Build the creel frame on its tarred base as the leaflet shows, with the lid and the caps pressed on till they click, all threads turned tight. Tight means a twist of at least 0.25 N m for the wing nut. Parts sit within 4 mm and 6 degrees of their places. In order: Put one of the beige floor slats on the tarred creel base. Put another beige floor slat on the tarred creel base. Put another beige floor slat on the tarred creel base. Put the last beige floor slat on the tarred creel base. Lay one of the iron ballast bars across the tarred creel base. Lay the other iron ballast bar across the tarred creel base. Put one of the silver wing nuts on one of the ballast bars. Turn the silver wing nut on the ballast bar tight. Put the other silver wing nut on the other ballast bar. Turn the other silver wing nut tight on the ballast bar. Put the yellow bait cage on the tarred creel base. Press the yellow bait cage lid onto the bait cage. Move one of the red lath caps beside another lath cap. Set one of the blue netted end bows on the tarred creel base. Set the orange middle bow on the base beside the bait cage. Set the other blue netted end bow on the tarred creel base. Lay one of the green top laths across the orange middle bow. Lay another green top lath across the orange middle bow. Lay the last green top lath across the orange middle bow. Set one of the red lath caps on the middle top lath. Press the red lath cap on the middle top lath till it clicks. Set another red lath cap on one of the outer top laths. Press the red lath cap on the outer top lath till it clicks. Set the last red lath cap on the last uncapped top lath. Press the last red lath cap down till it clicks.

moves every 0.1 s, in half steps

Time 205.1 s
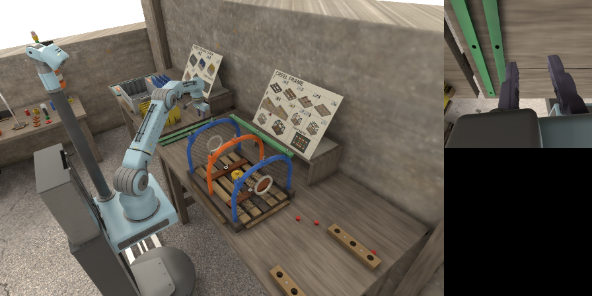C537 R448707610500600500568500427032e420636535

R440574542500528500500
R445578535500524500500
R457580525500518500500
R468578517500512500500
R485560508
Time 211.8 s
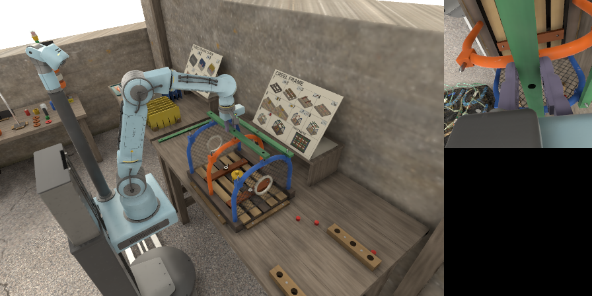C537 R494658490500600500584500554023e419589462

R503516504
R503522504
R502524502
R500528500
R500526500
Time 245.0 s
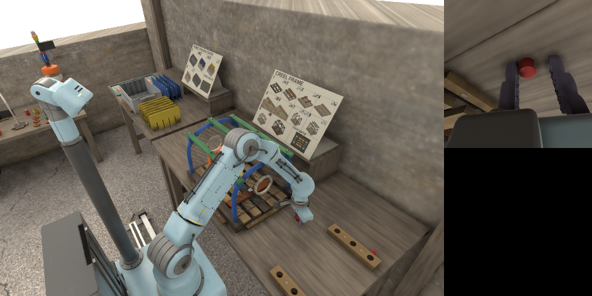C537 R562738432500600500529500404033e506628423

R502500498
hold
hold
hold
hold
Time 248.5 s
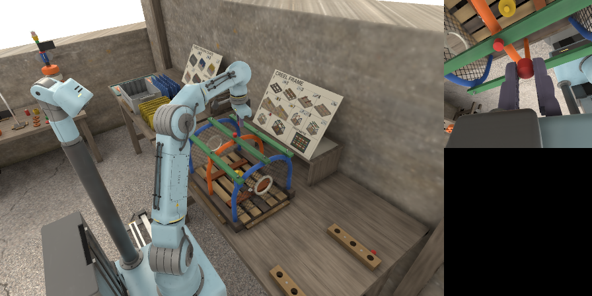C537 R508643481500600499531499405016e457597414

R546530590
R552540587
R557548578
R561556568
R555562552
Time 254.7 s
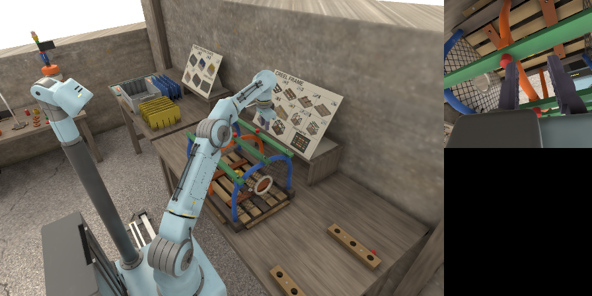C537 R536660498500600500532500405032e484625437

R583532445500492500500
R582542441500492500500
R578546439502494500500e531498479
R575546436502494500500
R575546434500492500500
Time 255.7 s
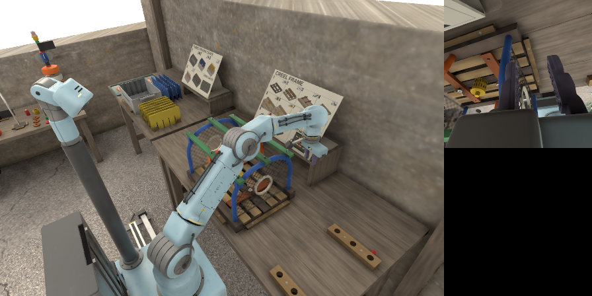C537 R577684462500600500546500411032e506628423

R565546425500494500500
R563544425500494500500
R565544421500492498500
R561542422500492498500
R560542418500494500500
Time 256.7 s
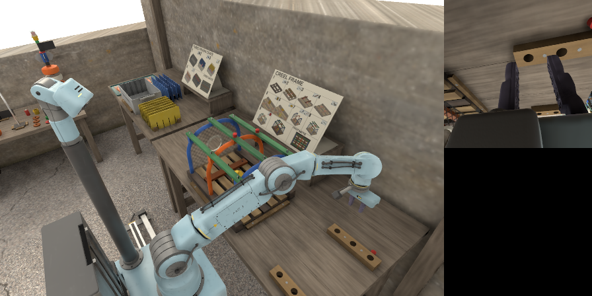C537 R610708417500600500554500416032e531646401

R547544410
R543546408
R537548411
R527558425
R516566445
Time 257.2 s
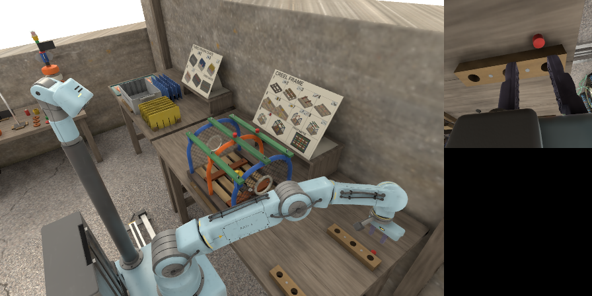C537 R621722393500600500554500416032e540659387

R508558470
R502542490
R500522500
hold
hold
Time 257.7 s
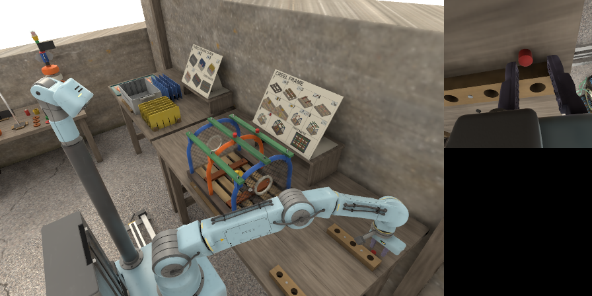C537 R621731389500600500554500416032e542664385

hold
R492514501502500500500
R486526502e494486513
R490530502
R498528500
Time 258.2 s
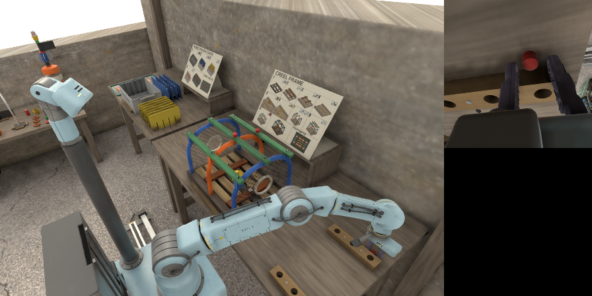C537 R620736390500600500554500416032e541662387

R503518495
R505506493
hold
hold
R500500500500500500468
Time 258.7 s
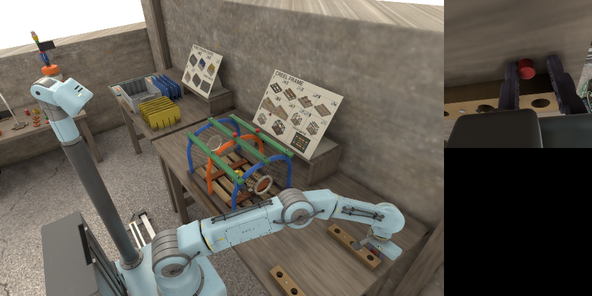C537 R620738388500600500554500416032e542664386

hold
hold
hold
hold
hold
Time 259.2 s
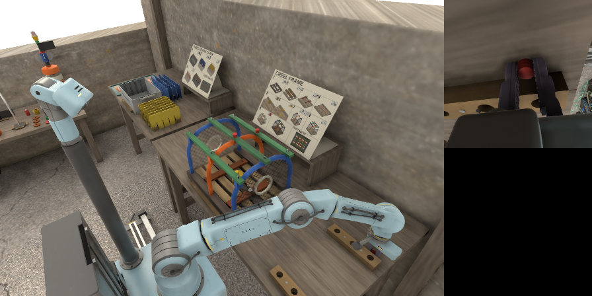C537 R620738388500600500553500416017e542664386

hold
hold
R500482500
R496462501
R484438504
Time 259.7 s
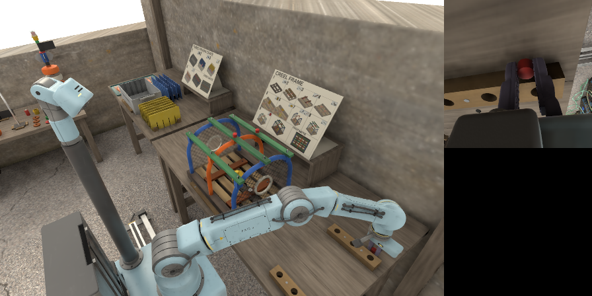C537 R619733389500600501553500415017e541662386

R469420509
R451414514
R438414520
R433422523
R427424525
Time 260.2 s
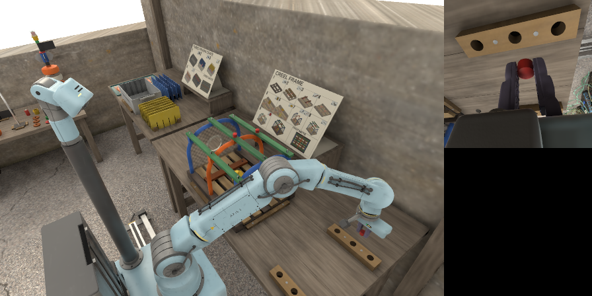C537 R604710393500600501553500415017e529635390

R423428526
R421432528
R422436530
R420438533498498500500
R416440535
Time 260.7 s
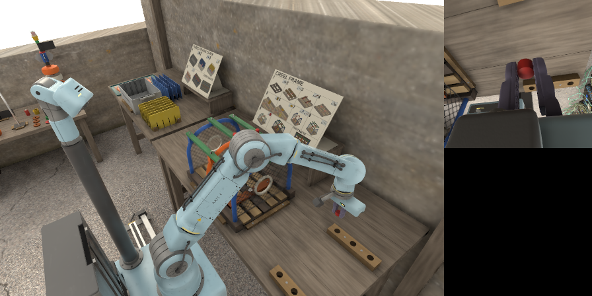C537 R585693401501600500554500416017e509612394

R415442537
R415444537
R415446539
R415450541
R414452544
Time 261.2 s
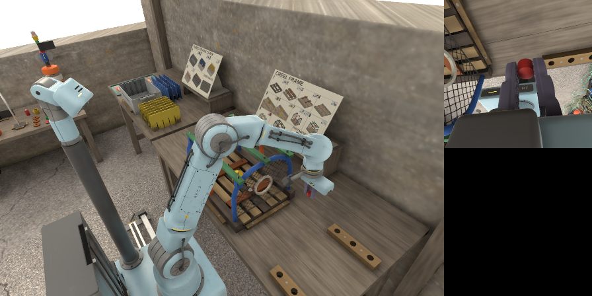C537 R561679411501600500554500416017e487598394

R412452544
R414456546
R412458548
R412460548
R412464548
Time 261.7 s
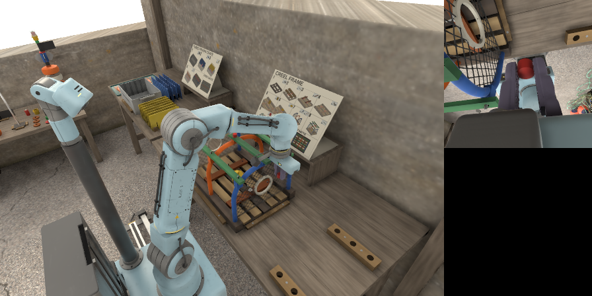C537 R537666424501600500554500416017e468589388

R413466552
R411468554
R413470554
R413472556
R413476556498498502500
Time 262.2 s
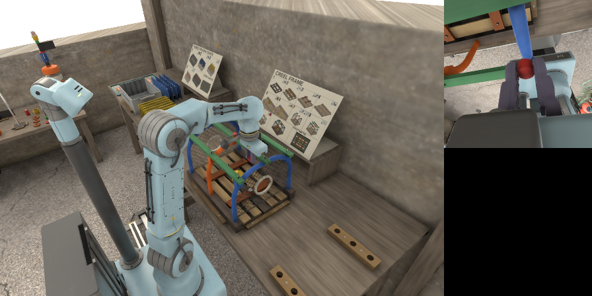C537 R513658439501600500554500416017e457586383

R414480560
R414484562500500500500
R413488564
R415494566
R420504569
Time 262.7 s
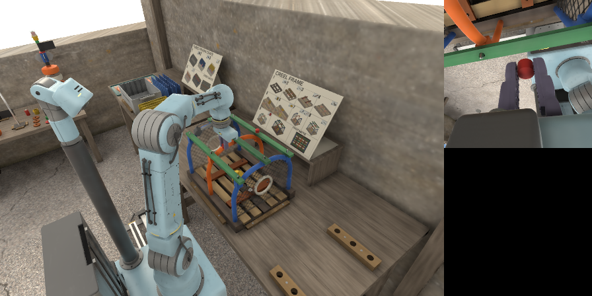C537 R487654459501600500554500416017e453586386

R424516568
R438536558e491512546
R454554545
R476552526
R493538509500500500500
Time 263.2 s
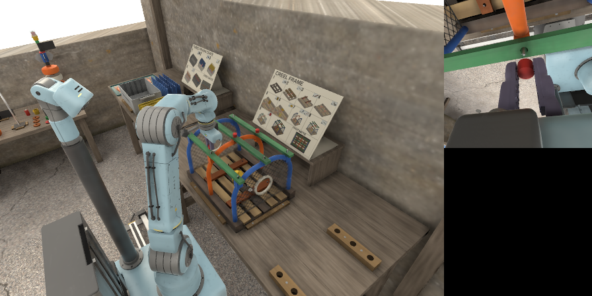C537 R474665471500600500554500416017e451589396

R500520500
hold
hold
hold
R500508502
R500516502
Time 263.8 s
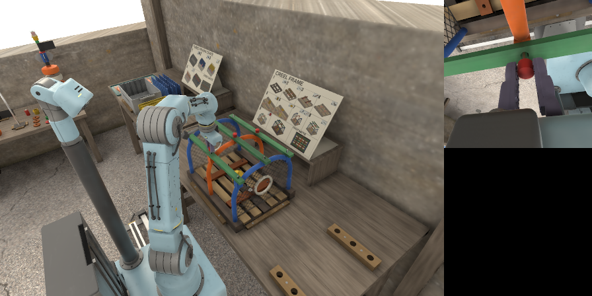C537 R474666471500600500554500416017e451589397

R500520500
R500518500502500500500
R500510500
hold
hold
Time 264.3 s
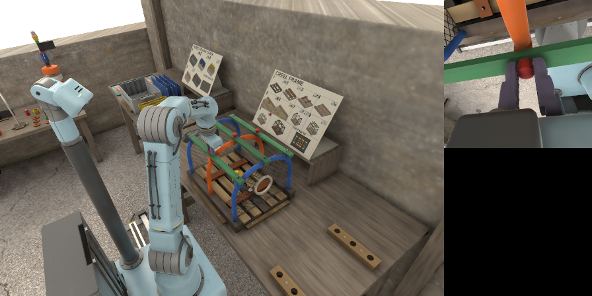C537 R474670471500600501554500416017e452590398

R500500500500500500515
hold
hold
hold
R500500502
R498500502
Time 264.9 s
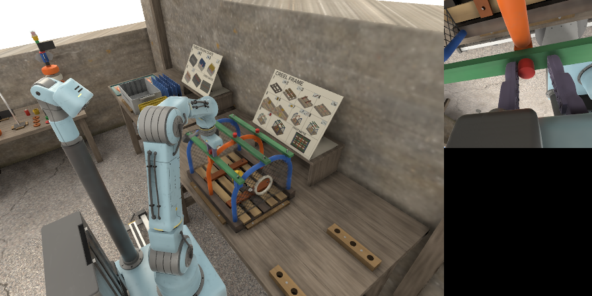C537 R474670471500600501554500416032e452590398

R497498505
R498486502
R500474500
R505476491
R508486485
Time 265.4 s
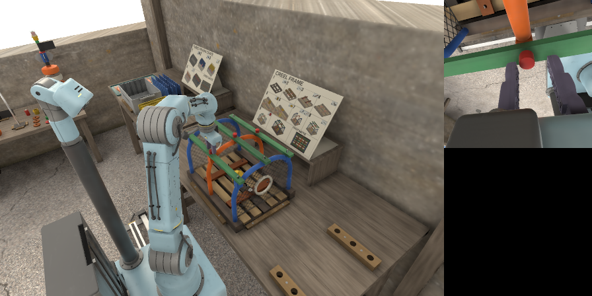C537 R474667471500600501554500416032e451589397

R510500484
R508510489
R505516495
R502520498
R502528500
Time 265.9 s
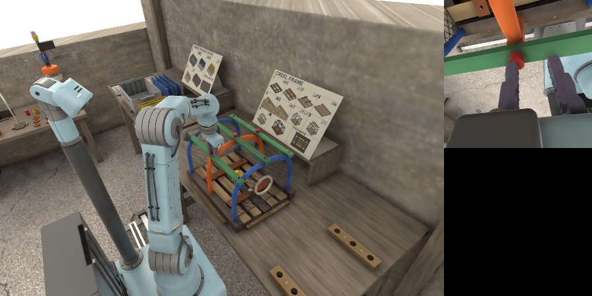C537 R476667468501600502555501416032e451589395

R502532500
R502532500
R502530500
R502522500
R502510500
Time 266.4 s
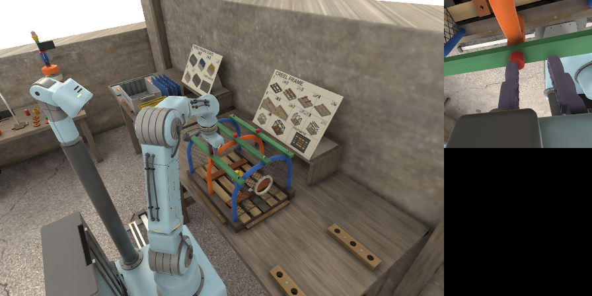C537 R476667468500600502555502416032e451589395

R502500500
R500490500
R500488502
hold
R500500500
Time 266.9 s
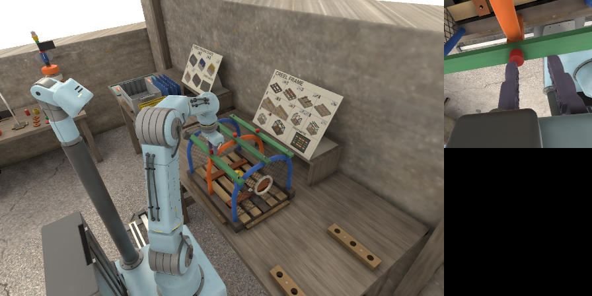C537 R476665469500600501554500416032e451589395

hold
hold
hold
hold
hold
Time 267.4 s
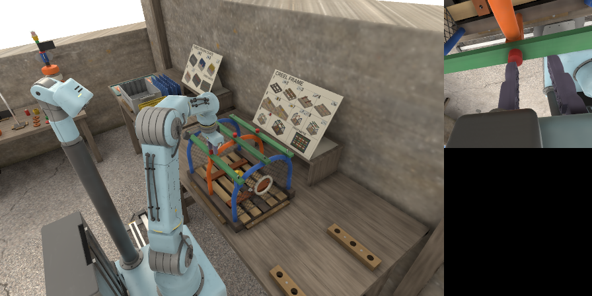C537 R476665468500600501554500416032e451589395

R500486500
R498470498
R482456489
R462448478500500500518
R451448469
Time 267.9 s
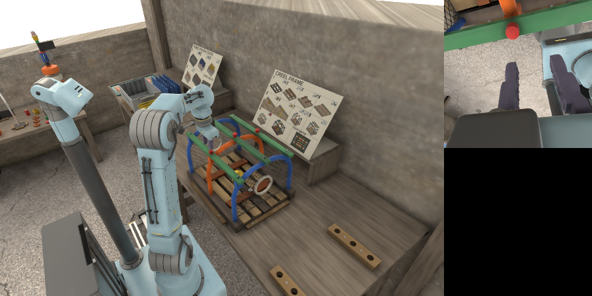C537 R472656466501600501554500416034e450587389

R451452469
R464466477
R477478485
R491488493
R498496498
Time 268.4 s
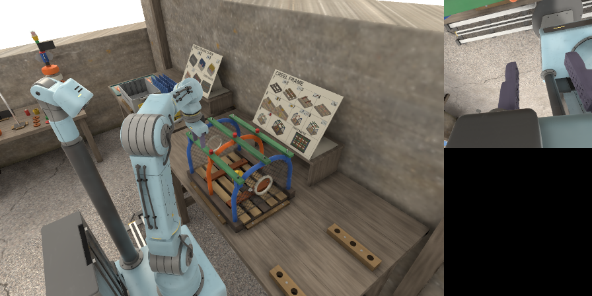C537 R463648460501600501554500416050e447585381

hold
hold
hold
hold
hold
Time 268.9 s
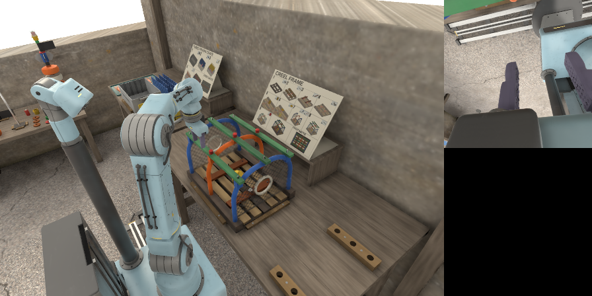C537 R463648461500600501554500416050e447585381

hold
hold
hold
hold
hold
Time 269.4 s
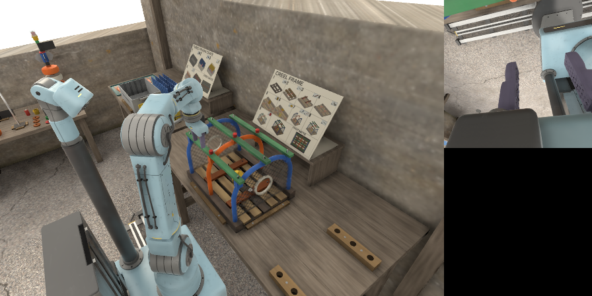C537 R463648461500600501554500416050e447585381

done
